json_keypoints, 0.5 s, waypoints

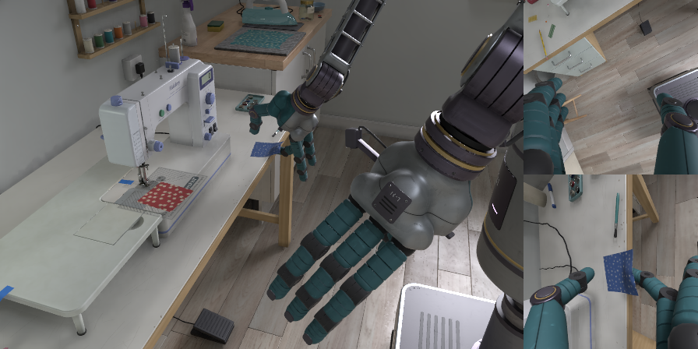R 815 -227 784, 56 -35 -75, -80 1 -60, 71, tips 0 -51 232, 37 161 210, 0 48 235, -37 164 206. L 446 505 987, 38 0 -92, -43 -88 -18, 202, tips 0 120 232, 37 -117 235, 0 -116 235, -37 -117 234. Camera 408 1013 1472, 28 -80 -53, -95 -33 0
{"right": {"points": [748.7, -185.0, 874.1, 851.9, -227.4, 810.8, 778.9, -226.9, 756.7], "thumb": [0.0, -51.5, 232.3], "index": [36.8, 160.6, 210.0], "middle": [0.0, 47.7, 234.6], "ring": [-36.8, 164.3, 206.4]}, "left": {"points": [400.1, 504.9, 1097.9, 398.4, 406.6, 967.4, 494.1, 602.7, 1006.8], "thumb": [0.0, 119.6, 231.8], "index": [36.8, -116.9, 234.6], "middle": [0.0, -116.3, 235.0], "ring": [-36.8, -116.6, 234.2]}}

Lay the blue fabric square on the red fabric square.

{"right": {"points": [742.4, -185.0, 869.5, 837.7, -227.3, 800.3, 780.6, -226.9, 758.0], "thumb": [0.0, -40.4, 232.4], "index": [36.9, 163.9, 206.8], "middle": [0.0, 38.0, 234.6], "ring": [-36.9, 164.4, 206.3]}, "left": {"points": [400.1, 504.9, 1097.8, 398.5, 406.6, 967.3, 494.1, 602.7, 1006.8], "index": [36.9, -116.9, 234.5], "middle": [0.0, -116.2, 235.1], "ring": [-36.9, -116.7, 234.2]}}
